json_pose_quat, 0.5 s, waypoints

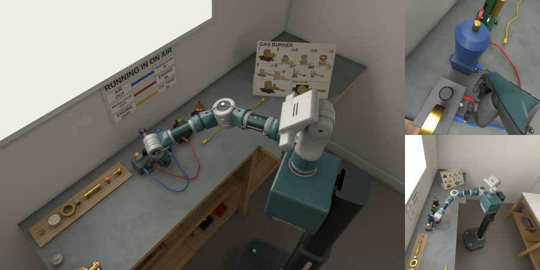R 666 -44 39, 35 33 -88, -32 -84 -44, 14, tips 17 27 106, 18 67 107, 6 43 74, -10 40 66, -21 40 59. Base. Camera 74 571 1227, 30 -56 -77, -89 -45 -3
{"arm": {"position": [0.666, -0.044, 0.039], "rotation": [0.202, -0.948, 0.199, -0.142], "gripper": 0.014, "thumb": [0.017, 0.027, 0.106], "index": [0.018, 0.067, 0.107], "middle": [0.006, 0.043, 0.074], "ring": [-0.010, 0.040, 0.066], "little": [-0.021, 0.040, 0.059]}, "base": [0.000, 0.000, 0.000]}

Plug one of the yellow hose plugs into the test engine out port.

{"arm": {"position": [0.629, -0.089, 0.064], "rotation": [0.186, -0.971, 0.082, -0.128], "middle": [0.007, 0.044, 0.074], "ring": [-0.010, 0.041, 0.065]}, "base": [0.001, 0.000, 0.000]}
